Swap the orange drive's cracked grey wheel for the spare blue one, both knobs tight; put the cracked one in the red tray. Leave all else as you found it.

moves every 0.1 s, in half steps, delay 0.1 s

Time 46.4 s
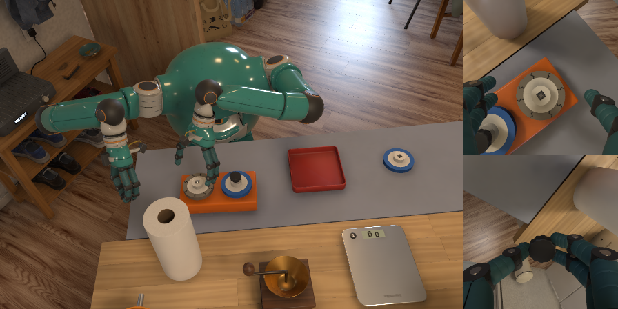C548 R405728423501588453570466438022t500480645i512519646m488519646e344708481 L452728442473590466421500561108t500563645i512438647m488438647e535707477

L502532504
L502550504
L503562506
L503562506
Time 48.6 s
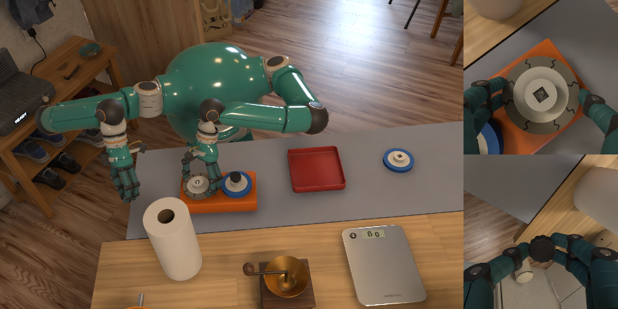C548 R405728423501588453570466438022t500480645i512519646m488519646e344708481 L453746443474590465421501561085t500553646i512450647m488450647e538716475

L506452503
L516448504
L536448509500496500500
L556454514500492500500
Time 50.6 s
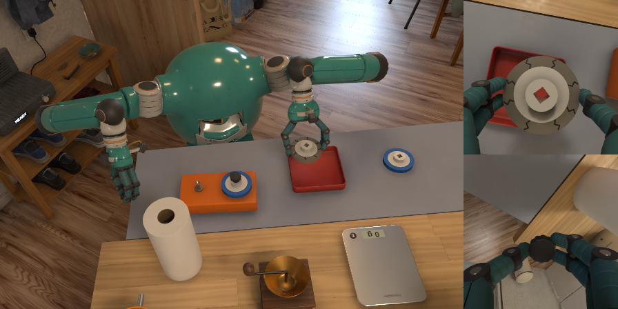C548 R405728423501588453570466438022t500480645i512519646m488519646e344708481 L537736464508592461402499479085t500553646i512451646m488451647e592711525

L524558506
L513542504
L504522501
hold
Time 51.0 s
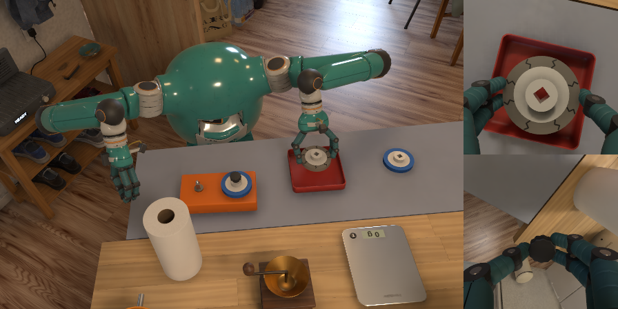C548 R405728423501588453570466438022t500480645i512519646m488519646e344708481 L542747465509592462402500478085t500553646i512451646m488451647e595714530

hold
hold
L500508500
L499518499
L499530499
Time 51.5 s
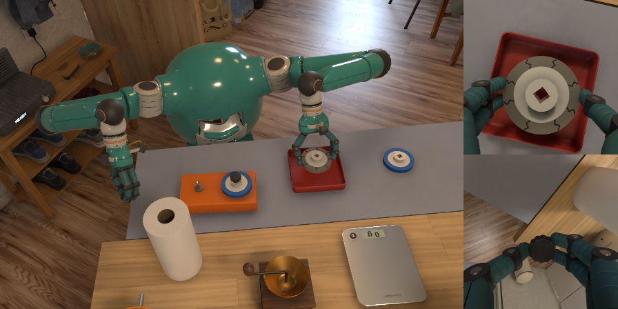C548 R405728423501588453570466438022t500480645i512519646m488519646e344708481 L542749465508592462402500478085t500553646i512451646m488451647e595714530

L499536499
L500534500e502502507
L501528501
L501518501
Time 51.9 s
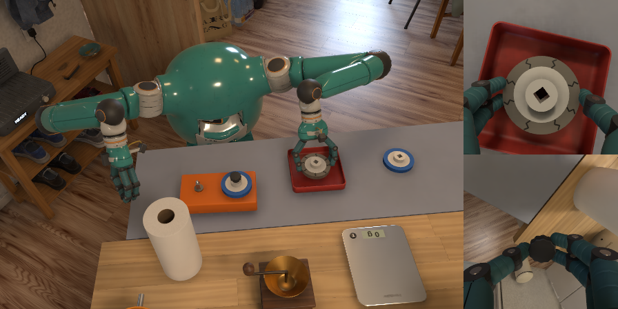C548 R405728423501588453570466438022t500480645i512519646m488519646e344708481 L542755464509592462402500478085t500553646i512451646m488451647e595715531

L500512500t500487500i500512500m500507500
Lt500496500i500504500m500502500
Lt500501500i500499500m500499500
Lt500502500i500498500m500498500
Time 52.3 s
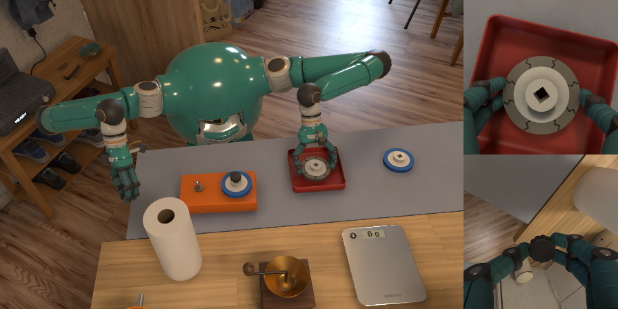C548 R405728423501588453570466438022t500480645i512519646m488519646e344708481 L542758464509592462402500478087t500554646i512450646m488450647e595716531

Lt500503500i500497500m500497500
Lt500504500i500496500m500496500
Li500494500m500495500
Lm500496500
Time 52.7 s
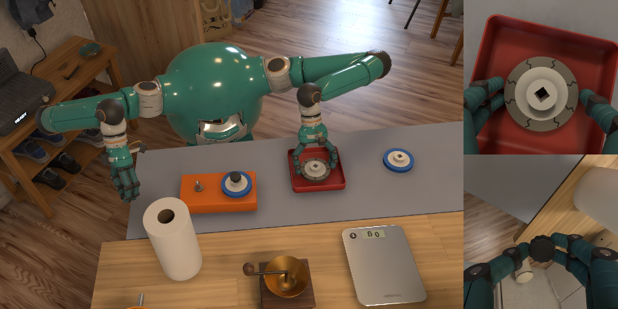C548 R405728423501588453570466438022t500480645i512519646m488519646e344708481 L542758464509592462402500478094t500558646i512447647m488446647e595716532

Lt500500499
Lt500499500i500499500
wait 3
L500488500
Ri500483493 L500474500
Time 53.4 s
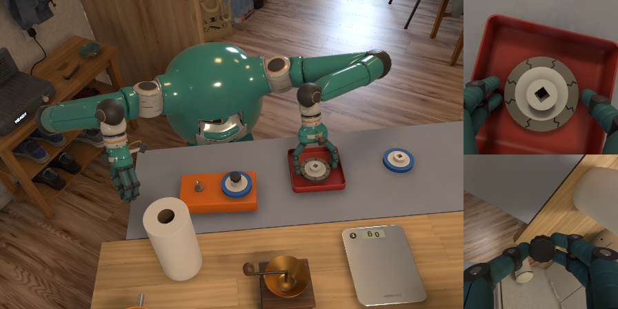C548 R405728423501588453570466438022t500480645i512519646m488519646e344708481 L542758464509592462402500478097t500558646i512443647m488444647e595715532

L506456500
L513442501t500504500i500496500m500496500
L524428501t500505500i500495500m500494500
L535424503501500499500
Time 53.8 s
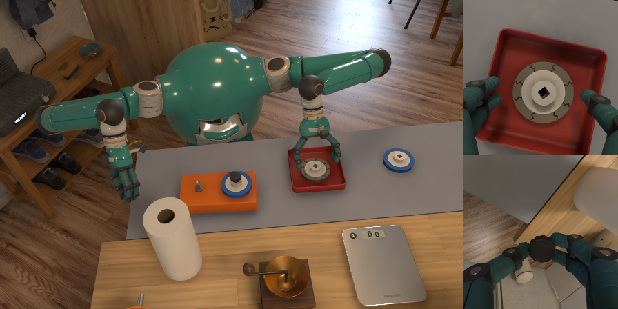C548 R405728423501588453570466438022t500480645i512519646m488519646e344708481 L544747464508592462402500478101t500560646i512441647m488442647e595713532

L551434507506506500500
L564448508508512500500
L577468509513518498500
L584486507517524497500
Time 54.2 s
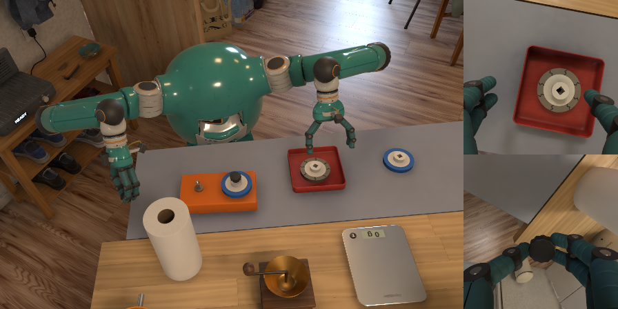C548 R405728423501588453570466438022t500480645i512519646m488519646e344708481 L555734466506594465401501484107t500563646i512438647m488438647e596711538

L587496507518528498500
L588500508521528498500
L587500510521528498500
L585500508520528496500
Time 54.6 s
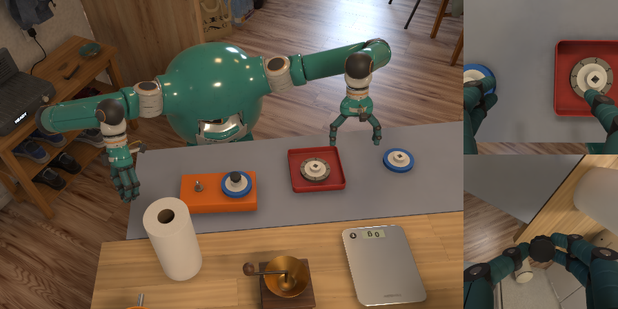C548 R405728423501588453570466438022t500480645i512519646m488519646e344708481 L574733468501598479400502505107t500563646i512438647m488438647e597712542

L587500510520530496500e498498490
L588502508520530496500e497496483
L582508508517526497500e497494483
L575518507515522495500e497494489
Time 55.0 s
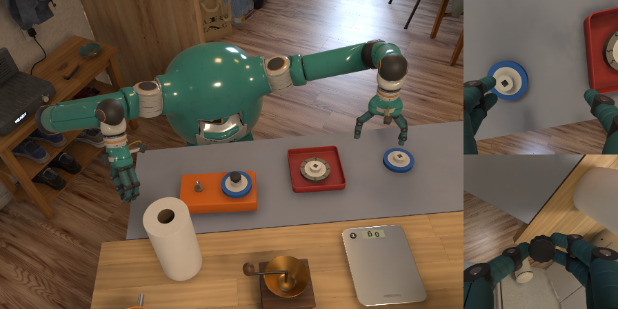C548 R405728423501588453570466438022t500480645i512519646m488519646e344708481 L590733470499600491403501524107t500563646i512438647m488438647e596712540

L565528506511516497500e499496499
L554536507507508498500
L541536506
L527528503
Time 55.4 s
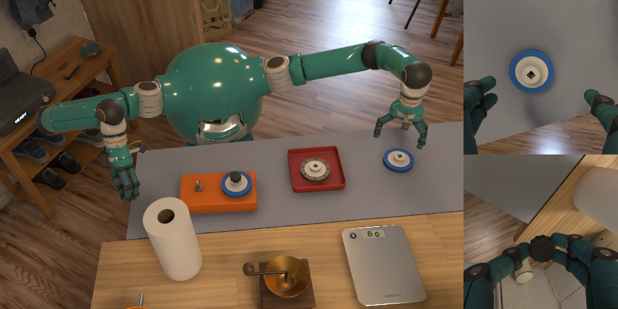C548 R405728423501588453570466438022t500480645i512519646m488519646e344708481 L605740472499600500407499536107t500563646i512438647m488438647e596712540

L511516500
hold
L499500501
hold
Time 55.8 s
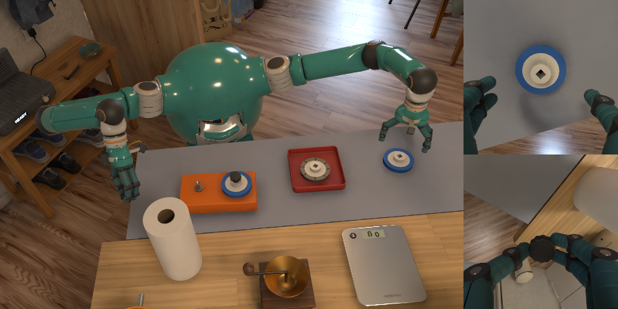C548 R405728423501588453570466438022t500480645i512519646m488519646e344708481 L608743472500600500406500535107t500563646i512438647m488438647e596713540

L500502500500502500500
L500514497
L498528493500502500500
L498544493500504500500
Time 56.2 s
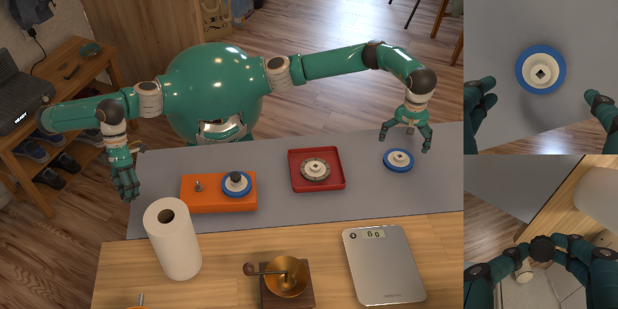C548 R405728423501588453570466438022t500480645i512519646m488519646e344708481 L607745472500600500407500536107t500563646i512438647m488438647e597713541

L498556493
L498556496500502500500
L498550496t500495500i500504500m500504500
L499538499t500487500i500512500m500511500
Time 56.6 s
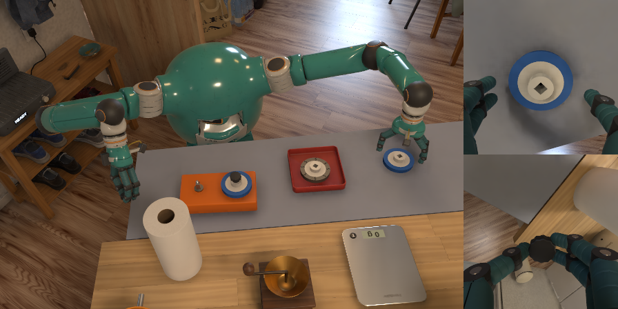C548 R405728423501588453570466438022t500480645i512519646m488519646e344708481 L607756470500600501408500538107t500563646i512438647m488438647e597715542

L500526500i500512500m500512500
L500512500i500512500m500511500
Lt500504500i500501500m500499500
Lt500498501i500506500m500505500
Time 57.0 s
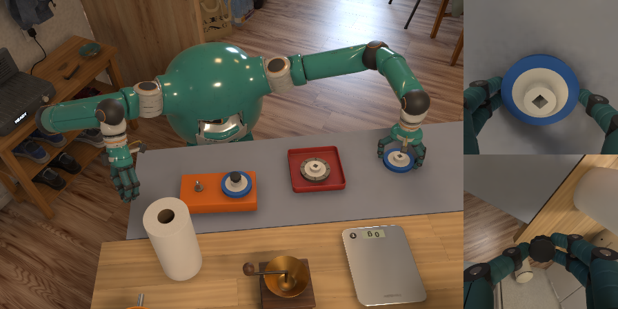C548 R405728423501588453570466438022t500480645i512519646m488519646e344708481 L607760470500600500408500538087t500553646i512449646m488449647e598715543

Lt500486501i500513500m500512500
Lt500477500i500520500m500519500
hold
R500500500 Lt500473497i500523498m500522498
